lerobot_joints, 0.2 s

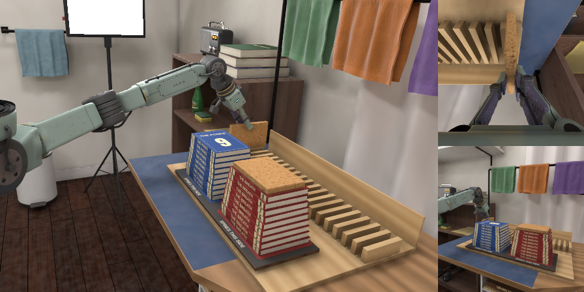R joints -49 90 66 50 -75 -73 2, 973 294 138, 58 0 -82, 0 100 0, 14. Torso joints 606. Base. Camera 339 -748 526, 42 83 -36, 90 -43 5
{"j1.pos": -48.9, "j2.pos": 89.8, "j3.pos": 66.0, "j4.pos": 49.8, "j5.pos": -74.8, "j6.pos": -72.8, "j7.pos": 1.8, "grip.pos": 12, "t1.pos": 605.9, "forward.pos": 0.0, "left.pos": 0.0, "turn_left.pos": 0.0}

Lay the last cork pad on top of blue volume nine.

{"j1.pos": -51.2, "j2.pos": 92.7, "j3.pos": 64.6, "j4.pos": 53.2, "j5.pos": -76.4, "j6.pos": -76.5, "j7.pos": 0.2, "grip.pos": 5, "t1.pos": 604.0, "forward.pos": 0.0, "left.pos": 0.1, "turn_left.pos": 0.0}
